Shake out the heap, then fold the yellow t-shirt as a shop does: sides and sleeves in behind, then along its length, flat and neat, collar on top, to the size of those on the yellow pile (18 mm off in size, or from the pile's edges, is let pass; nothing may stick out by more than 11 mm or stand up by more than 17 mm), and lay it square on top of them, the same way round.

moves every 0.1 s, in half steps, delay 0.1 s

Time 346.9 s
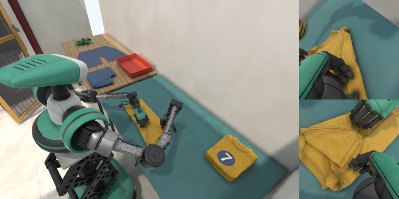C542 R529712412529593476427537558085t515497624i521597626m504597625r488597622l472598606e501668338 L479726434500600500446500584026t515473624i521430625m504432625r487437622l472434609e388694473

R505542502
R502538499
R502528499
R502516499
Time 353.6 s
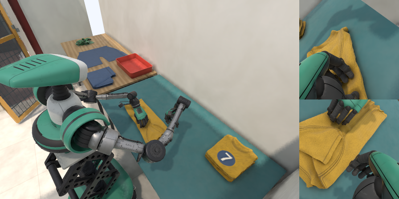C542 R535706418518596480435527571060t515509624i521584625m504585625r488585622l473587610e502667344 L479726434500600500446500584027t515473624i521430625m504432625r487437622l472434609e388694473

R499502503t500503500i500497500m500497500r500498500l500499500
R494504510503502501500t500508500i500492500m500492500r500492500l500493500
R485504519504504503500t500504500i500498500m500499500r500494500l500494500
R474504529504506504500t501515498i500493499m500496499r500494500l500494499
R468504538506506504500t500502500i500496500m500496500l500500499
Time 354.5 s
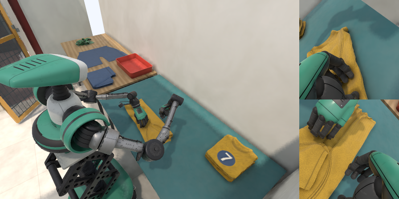C542 R524707432512598486440518578039t515520624i521574625m504575626r488575622l472577609e500671347 L479726434500600500446500584027t515473624i521430625m504432625r487437622l472434609e388694473

R453514550511512508500i500501500e494514510
R454514547511512508500t500494501
R455518545510512506500
R453522546510510506500
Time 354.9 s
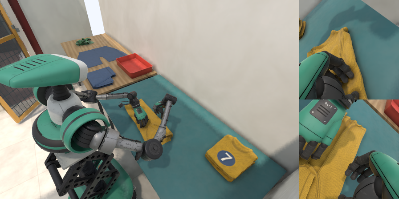C542 R513710443505600493447509584038t515520624i521574625m504574625r488575622l473576609e499675350 L479726434500600500446500584027t515473624i521430625m504432625r487437622l472434609e388694473

R454534543510510506500
R455546540509510504500
R472548525506506504500
R489546510504504503500
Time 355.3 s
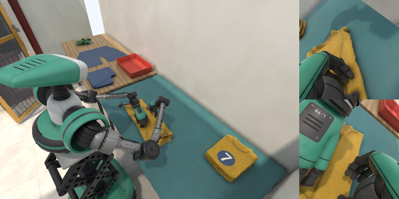C542 R503718452500600499453501588039t515520624i521574625m504574625r488575622l473576609e495680353 L479726434500600500446500584027t515473624i521430625m504432625r487437622l472434609e388694473

R498540501
R500530500502500499500
R500518500
hold
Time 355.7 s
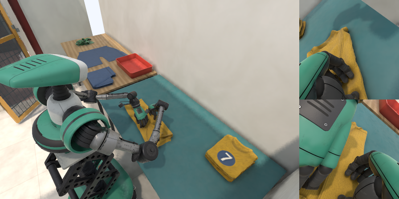C542 R503725452500600500454500589039t515520624i521574625m504574625r488575622l473576609e493683353 L479726434500600500446500584027t515473624i521430625m504432625r487437622l472434609e388694473

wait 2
R500504500
R500510500
R500514500
R500514500
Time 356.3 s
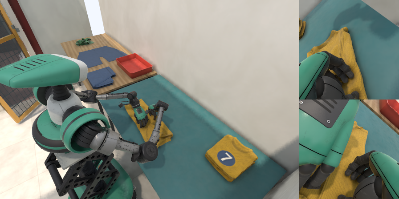C542 R503726452500600500454500589039t515520624i521574625m504574625r488575622l473576609e493684352 L479726434500600500446500584027t515473624i521430625m504432625r487437622l472434609e388694473

R500512500
R500510500
Rm500501500
R500508500
hold
hold
Ri499500501
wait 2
Ri500501500
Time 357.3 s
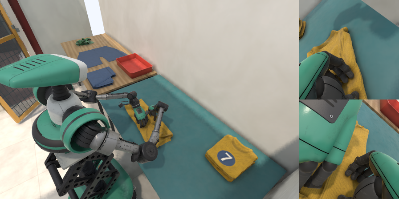C542 R503727453500600501454499589039t515520624i521573626m504574625r488575622l473576609e493684353 L479726434500600500446500584027t515473624i521430625m504432625r487437622l472434609e388694473

Rm499502501
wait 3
L496508502
Ri501501500m500501501 L496506500
L493506499
Rm501502501 L492508497
Rm501502500 L492506497
